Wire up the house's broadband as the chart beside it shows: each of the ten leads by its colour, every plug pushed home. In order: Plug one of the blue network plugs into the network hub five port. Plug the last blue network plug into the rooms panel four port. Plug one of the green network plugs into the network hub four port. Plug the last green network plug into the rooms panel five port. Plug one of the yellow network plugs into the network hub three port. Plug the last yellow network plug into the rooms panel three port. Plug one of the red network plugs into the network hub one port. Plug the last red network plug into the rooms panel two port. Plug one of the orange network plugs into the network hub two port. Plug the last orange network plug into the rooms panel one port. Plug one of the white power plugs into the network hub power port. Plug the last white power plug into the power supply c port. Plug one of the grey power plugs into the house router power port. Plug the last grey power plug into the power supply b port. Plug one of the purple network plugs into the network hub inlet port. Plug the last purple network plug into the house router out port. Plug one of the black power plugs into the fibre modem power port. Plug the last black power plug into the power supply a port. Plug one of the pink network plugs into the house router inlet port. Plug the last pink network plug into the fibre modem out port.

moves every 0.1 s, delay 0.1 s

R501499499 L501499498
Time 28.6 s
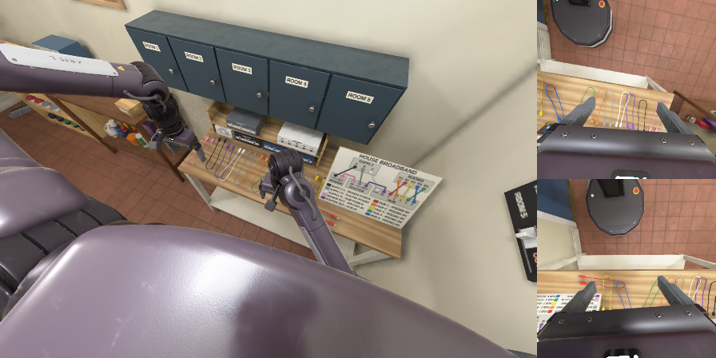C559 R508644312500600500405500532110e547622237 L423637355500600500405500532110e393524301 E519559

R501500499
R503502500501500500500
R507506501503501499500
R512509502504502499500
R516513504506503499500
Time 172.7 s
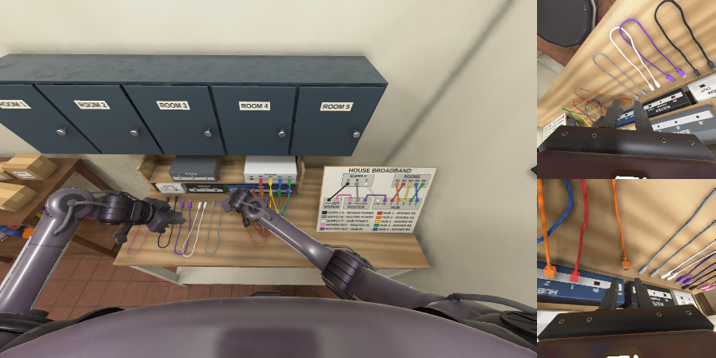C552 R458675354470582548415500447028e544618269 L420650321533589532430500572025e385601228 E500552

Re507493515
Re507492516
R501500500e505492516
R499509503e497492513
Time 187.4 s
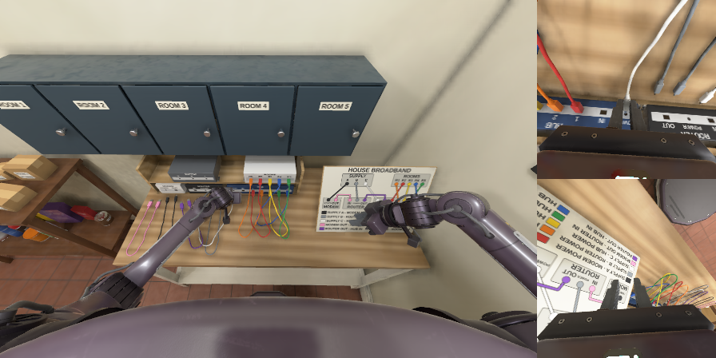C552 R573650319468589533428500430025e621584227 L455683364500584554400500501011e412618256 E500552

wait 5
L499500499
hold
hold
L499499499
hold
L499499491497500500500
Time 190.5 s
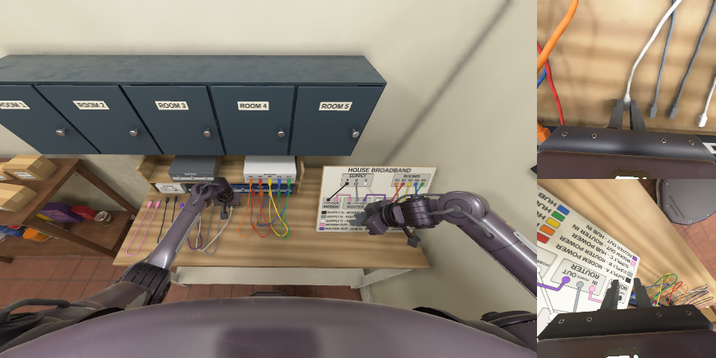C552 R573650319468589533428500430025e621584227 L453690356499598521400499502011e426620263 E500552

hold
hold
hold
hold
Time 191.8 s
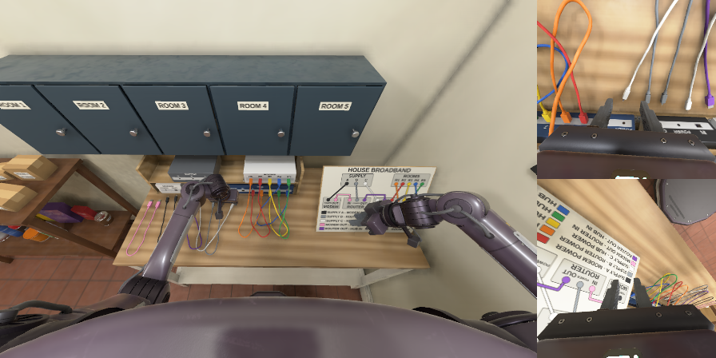C552 R573650319468589533428500430025e621584227 L453677353501596528400499507048e426623257 E500552

L498497498513510497500
L498498498513510497500
L498497498513510497500
L498497499511509497500
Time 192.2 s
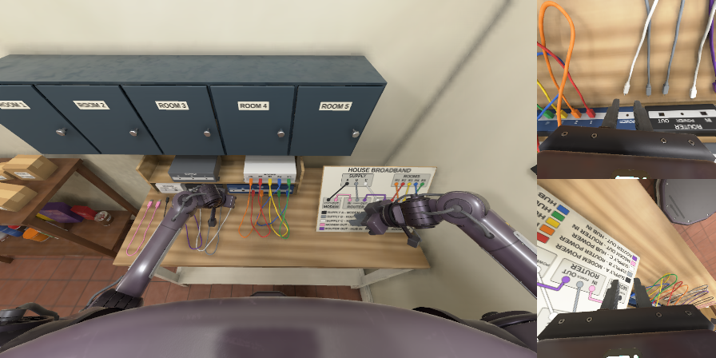C552 R573650319468589533428500430025e621584227 L453676353510589544402500522025e414621249 E500552

L498498499510508497500
L499498499507506498500
L499499498504504498500
Le495497499
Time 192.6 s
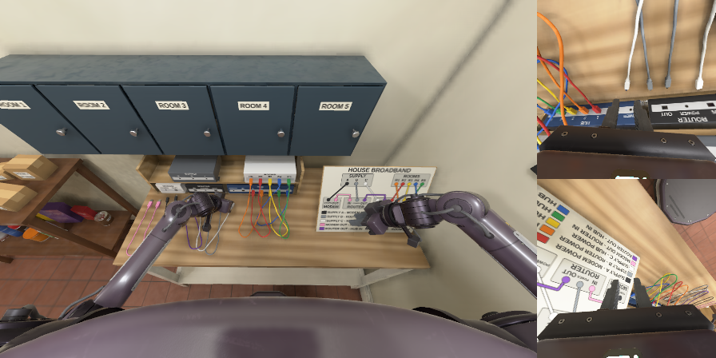C552 R573650319468589533428500430025e621584227 L452675352518583553405500532025e406618244 E500552

L499499499501500500500
hold
hold
L501512506
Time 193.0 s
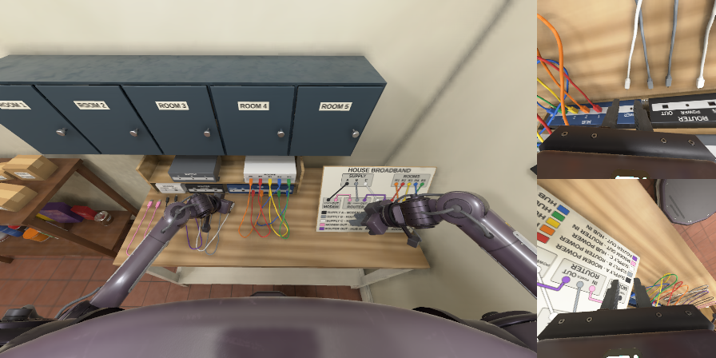C552 R573650319468589533428500430025e621584227 L452675352519582554406500533025e404617243 E500552

L503524512500501500500
L504527512
L503523509500501499500
L501519504
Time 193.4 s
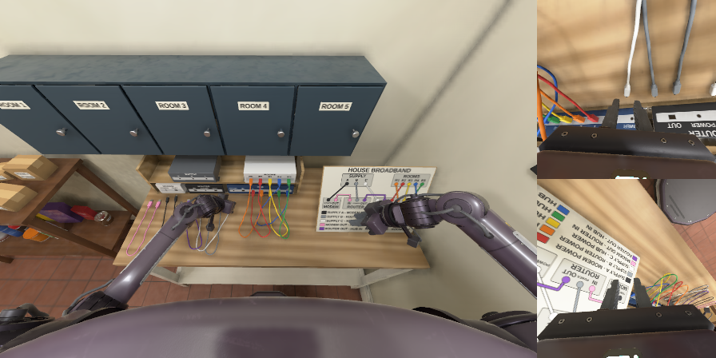C552 R573650319468589533428500430025e621584227 L454686357520582554406500534025e408619248 E500552

L500515501
L499511499
L499507499
hold
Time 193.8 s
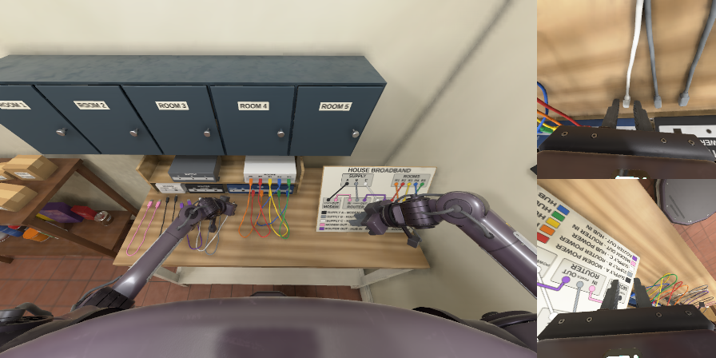C552 R573650319468589533428500430025e621584227 L454691358520582554406501534025e410619249 E500552

hold
hold
L499499500500500500475
hold
hold
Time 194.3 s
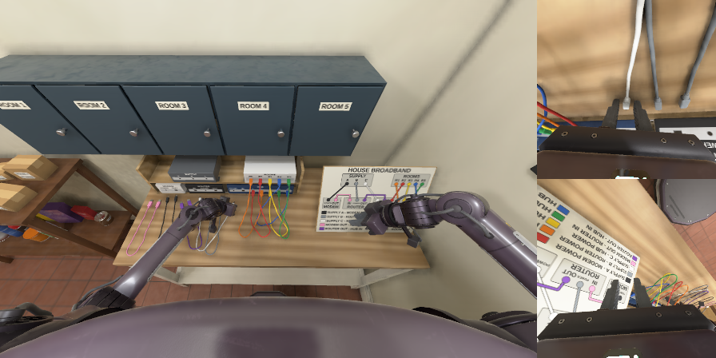C552 R573650319468589533428500430025e621584227 L454692358520582554406501534025e410619250 E500552

hold
hold
hold
hold
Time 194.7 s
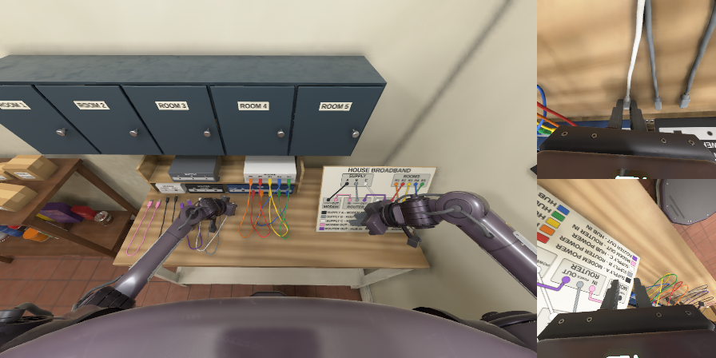C552 R573650319468589533428500430025e621584227 L454692358520582554406501534011e410619250 E500552

hold
L500486499500499500500
L501474499500496500500
L501474499500493500500
L501481499500490500500
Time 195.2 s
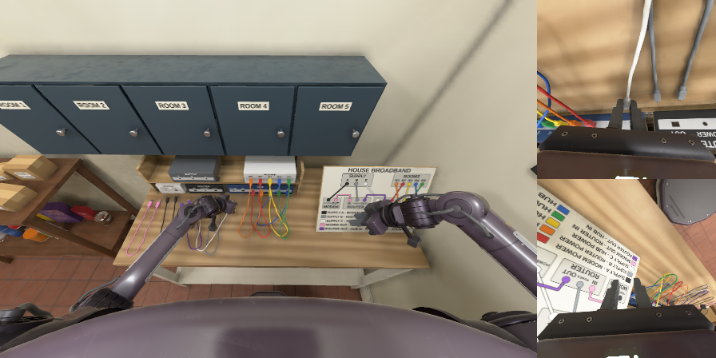C552 R573650319468589533428500430025e621584227 L454686358519582554405501532011e409619248 E500552

L501489500500486501500
L501495501499484501500
L501499504499486500500
L499501508500489500500
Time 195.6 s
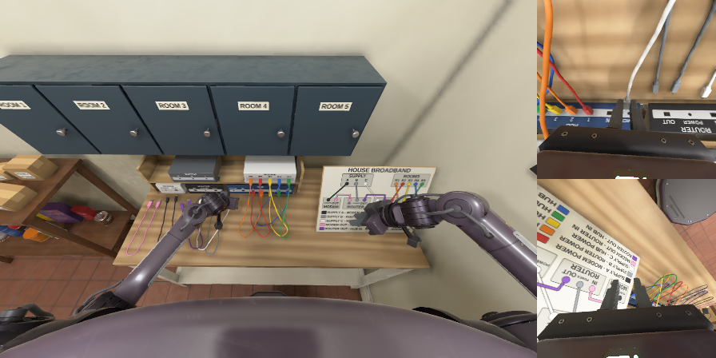C552 R573650319468589533428500430025e621584227 L455681359506583556401500510011e413621248 E500552

L499503510500493500500
L499503510500497500500
L499502508
L500502505
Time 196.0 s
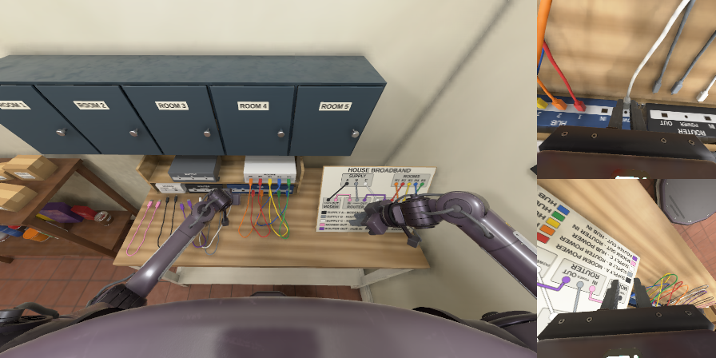C552 R573650319468589533428500430025e621584227 L455682363501583556400500501011e415621251 E500552

hold
L499500500
hold
hold
L498499504499499500500
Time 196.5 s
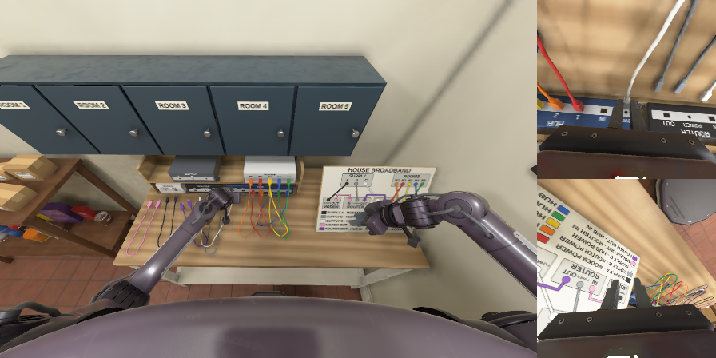C552 R573650319468589533428500430025e621584227 L455683364501583556400500502011e416621253 E500552

L498499508
L499499508499500500500
L500499506
L500499505
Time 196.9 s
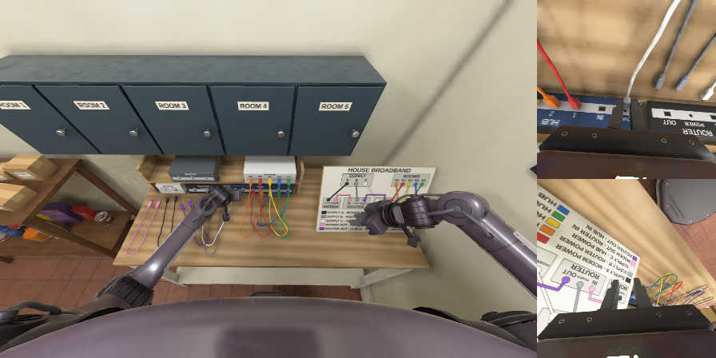C552 R573650319468589533428500430025e621584227 L455683367500584555400500501011e418621256 E500552

L499499505
L499499507
L499499509
L499500509
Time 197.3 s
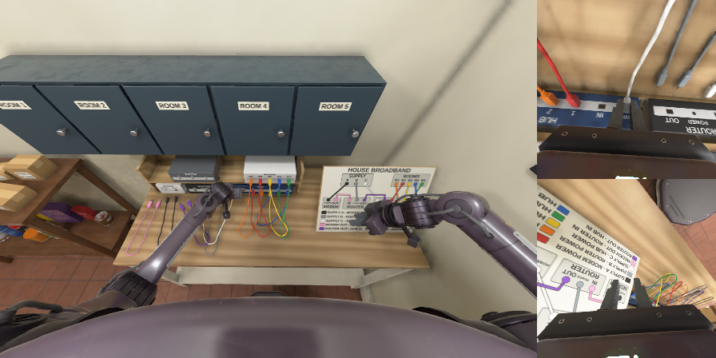C552 R573650319468589533428500430025e621584228 L455683370500584554400500501011e419621258 E500552

L499500510
hold
hold
L499499505
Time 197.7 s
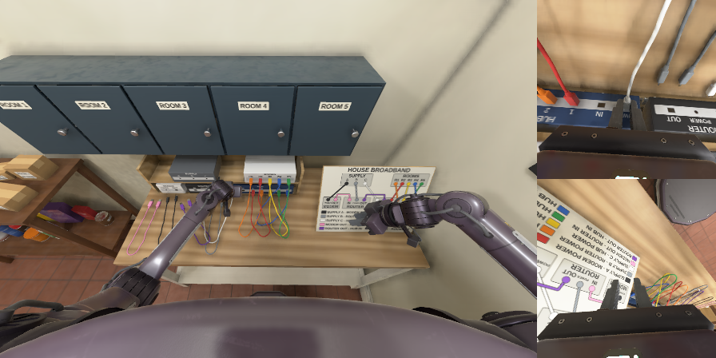C552 R573650320468589533428500430025e621584228 L455683372500584554400499501011e420620260 E500552

L499499504
hold
hold
L499499504
